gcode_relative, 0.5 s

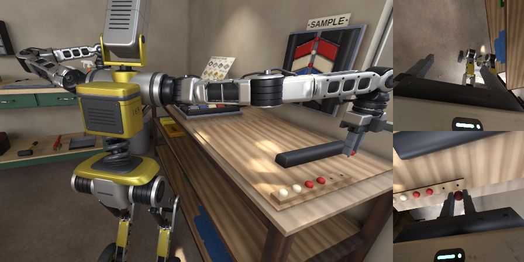R -28 -763 111, 0 0 -100, 57 -82 0, 20. L 302 296 158, 0 0 -100, 0 -100 0, 110. Base. Camera -602 -395 364, 91 17 -39, 20 -98 3

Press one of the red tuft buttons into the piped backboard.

T1 G91 G1 X2.2 Y0.3 Z-0.2 A0.0 B0.0 C0.0 S0.1
T2 G91 G1 X-0.3 Y0.8 Z0.2
M100 (base) 0.0 0.0 10.2
